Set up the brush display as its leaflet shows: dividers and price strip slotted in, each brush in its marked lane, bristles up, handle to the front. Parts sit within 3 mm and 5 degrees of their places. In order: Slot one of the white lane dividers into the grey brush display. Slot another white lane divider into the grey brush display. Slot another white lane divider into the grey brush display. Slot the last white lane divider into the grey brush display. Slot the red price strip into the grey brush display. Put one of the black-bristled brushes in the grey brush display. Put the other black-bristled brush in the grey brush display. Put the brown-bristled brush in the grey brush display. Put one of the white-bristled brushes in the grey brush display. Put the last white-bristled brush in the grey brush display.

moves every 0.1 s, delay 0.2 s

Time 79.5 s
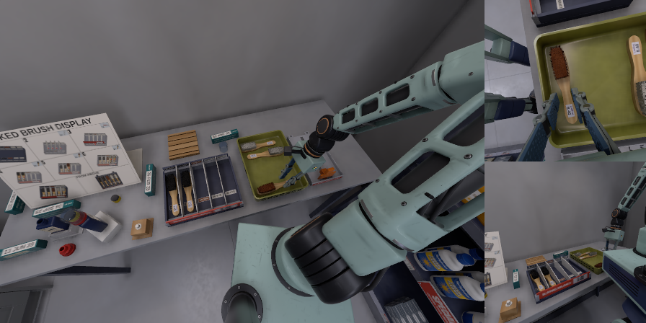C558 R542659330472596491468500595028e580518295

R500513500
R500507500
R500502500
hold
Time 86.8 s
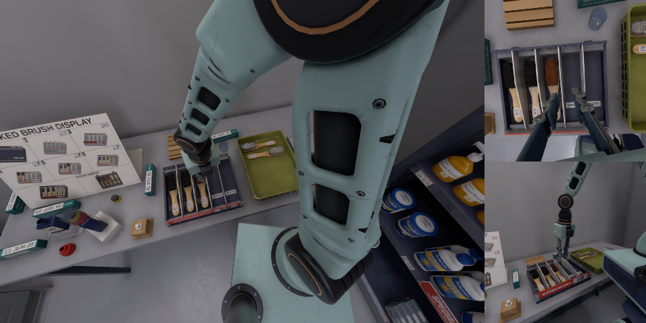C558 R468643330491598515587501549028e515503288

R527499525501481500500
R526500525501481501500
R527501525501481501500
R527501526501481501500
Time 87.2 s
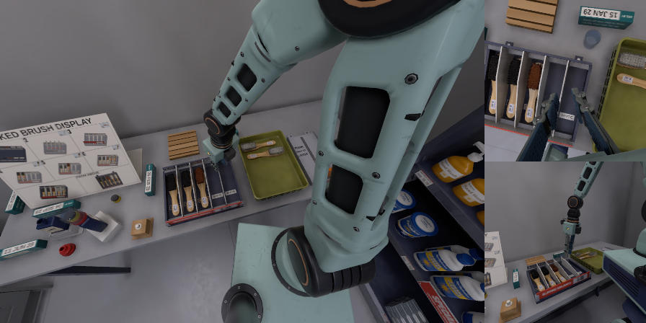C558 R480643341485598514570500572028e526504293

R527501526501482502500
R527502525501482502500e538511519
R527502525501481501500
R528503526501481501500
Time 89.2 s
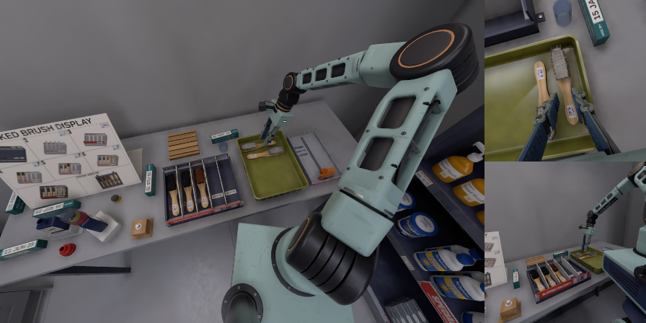C558 R525659382471595492473500596028e576541324

R500515502500502499500
R499517502
R500514501
hold
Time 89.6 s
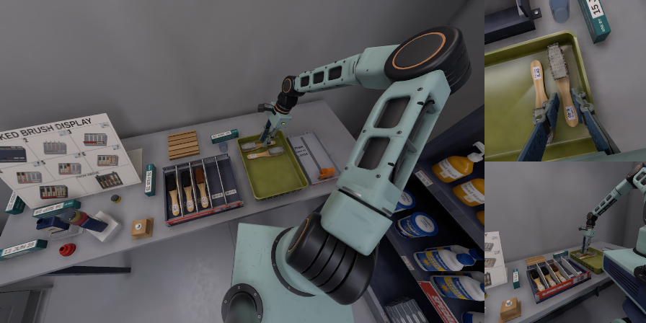C558 R525664382472596492474500597028e576544326

R500502500
hold
R500500500500500500486
hold
hold
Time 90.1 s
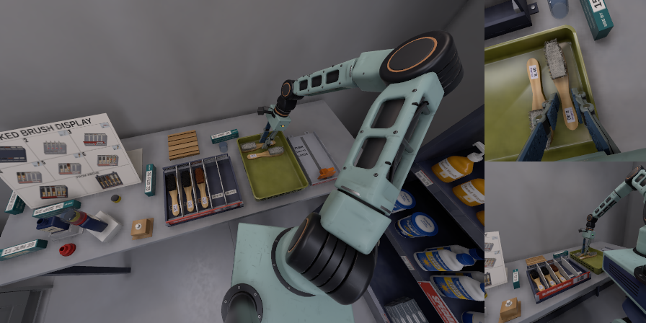C558 R525666382472596493474500597028e576545326

hold
hold
hold
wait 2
R500486500
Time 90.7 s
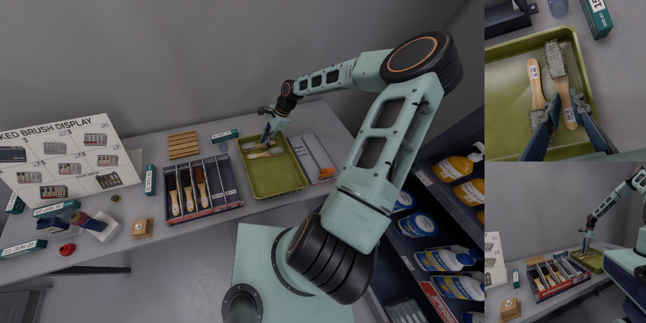C558 R525666383472596493474500597020e576545326

R499471500
R498464497500502500500
R495466494500505500500
R488473487500510499500
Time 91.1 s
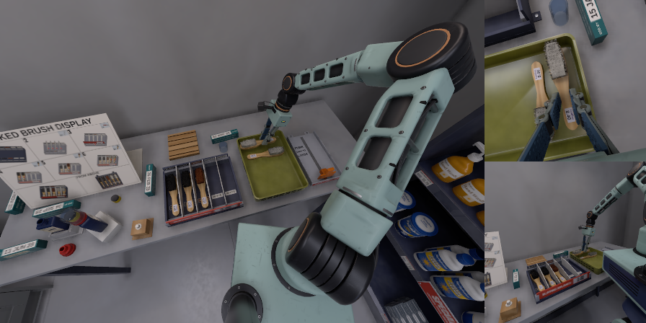C558 R524656382472596493476500597020e575538322

R482481480499515498500
R478487476500518499500
R478490476500518499500
R478492476499518499500
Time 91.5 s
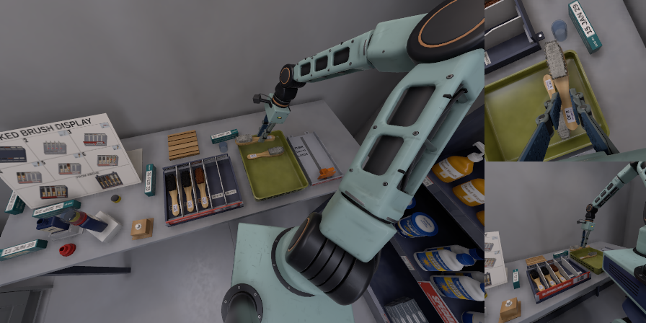C558 R517646375474596500496499600020e569525314

R478493477499518499500
R478494476499518499500
R478495476499518498500
R478495476499518498500
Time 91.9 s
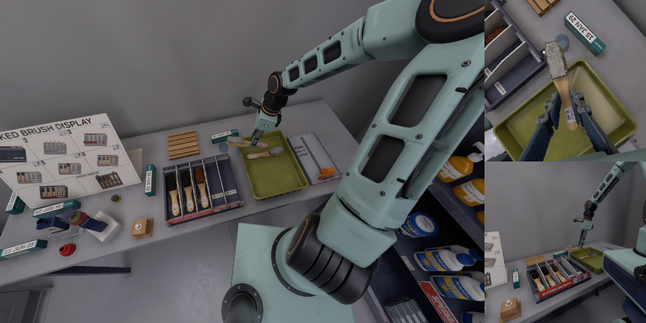C558 R508643364476597506524500597020e557514307

R478495476499518499500
R478496476499518499500
R478497476498518499500
R478497476498518499500
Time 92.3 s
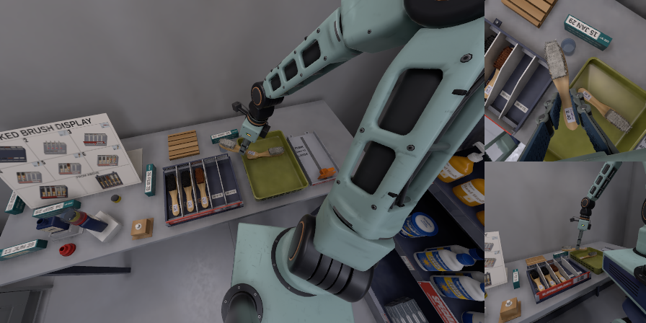C558 R498641354481597511550500587020e543507299

R479497476499518499500
R479497475499518499500
R479498476498519499500
R479499475498519499500
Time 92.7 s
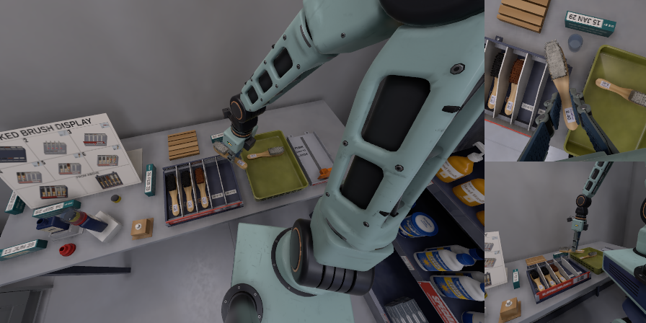C558 R488640344486598514572500570020e532502291

R478499476498518499500
R478500476498518499500
R478503476498519499500
R480507477499517500500
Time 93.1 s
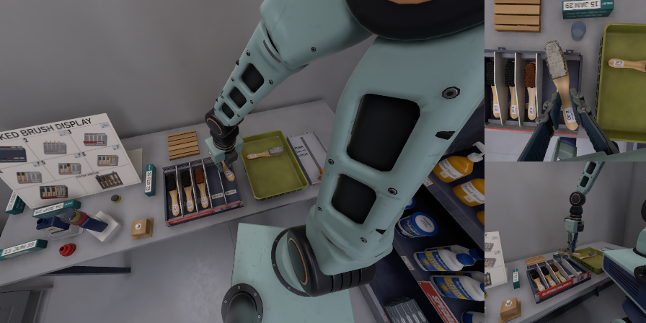C558 R479640333492599515588500547020e523501285

R483511480499515500500
R489517487499510500500
R494520495499505500500
R498514499
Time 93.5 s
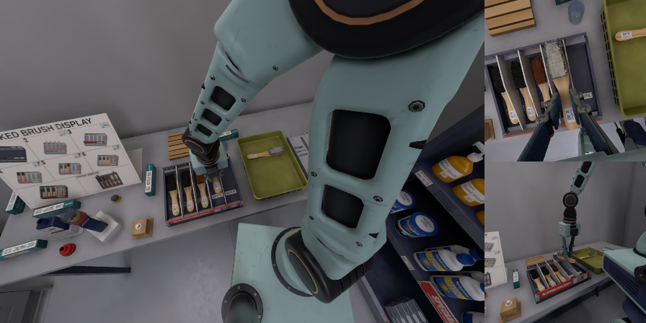C558 R472645325496599515596500527020e514503286

hold
R501500499
hold
R500501500
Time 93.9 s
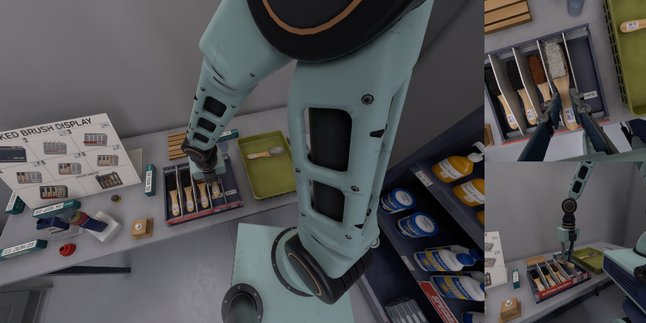C558 R471648324496599514597501526020e512504288

R499510499501500500500
R499520498
R499520498501500500500
R500515499
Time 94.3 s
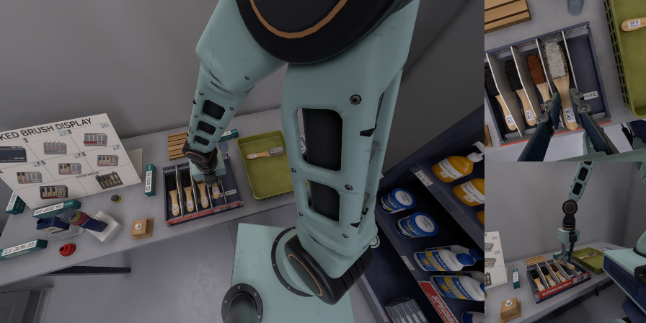C558 R471653324496599515597500526020e508506290

R501513499
R500512500501501500510
R500507500501501500503
R500500500500500500507
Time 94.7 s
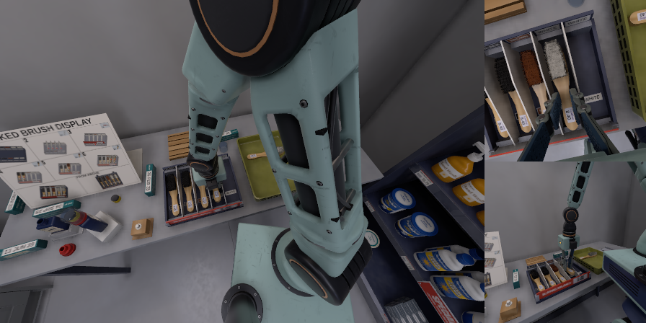C558 R471659324496599515597500525021e501509291

R500494500e509497502
R500491500e512495500
R500493500e508496498
Re503499499
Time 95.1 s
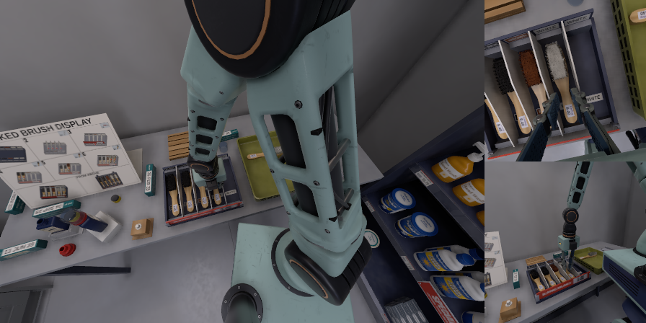C558 R471657324496599515597500525028e504508291

R500500500
hold
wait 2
R500486500
R501473501
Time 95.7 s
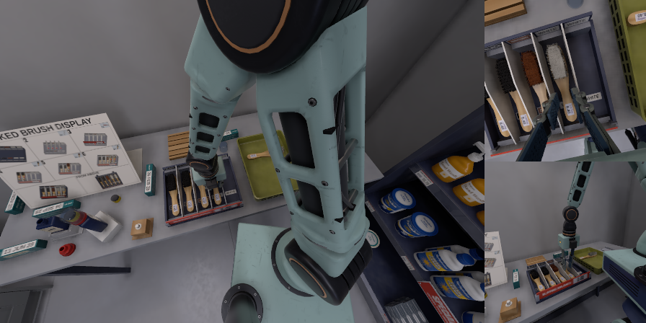C558 R471656324496599515597500525028e504508291

R506471504501505500500
R510477509501510500500
R514485514501514500500
R518492517501517500500
